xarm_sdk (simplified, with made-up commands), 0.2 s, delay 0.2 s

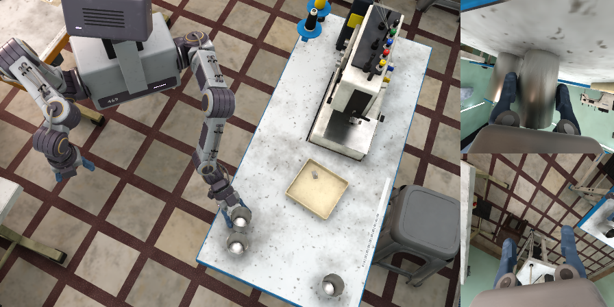R 356 -234 374, 0 0 -100, 0 100 0, 72. L 549 177 52, 81 21 -54, -25 97 0, 62. Camera 907 -31 1429, -39 18 -90, 37 93 2
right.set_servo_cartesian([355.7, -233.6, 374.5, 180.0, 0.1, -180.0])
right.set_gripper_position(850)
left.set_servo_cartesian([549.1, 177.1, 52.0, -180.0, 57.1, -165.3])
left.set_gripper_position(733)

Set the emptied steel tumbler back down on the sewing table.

right.set_servo_cartesian([355.4, -233.8, 374.5, 180.0, 0.1, -180.0])
left.set_servo_cartesian([548.1, 176.8, 51.4, -179.9, 57.1, -165.2])
left.set_gripper_position(850)
